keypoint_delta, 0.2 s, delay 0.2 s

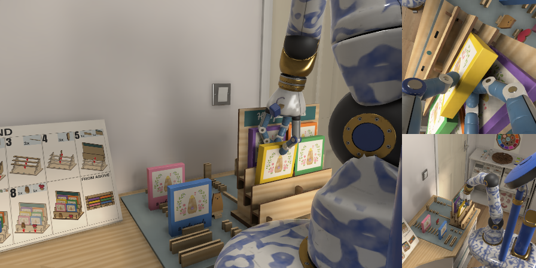R 191 166 694, -12 97 21, -45 -24 86, 12, tips 0 -22 146, 6 8 142, -6 8 142. Base. Camera 382, 0 19 98, 100 1 0

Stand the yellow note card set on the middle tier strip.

R500501500503501495496497508t500496500i504502500m496502500
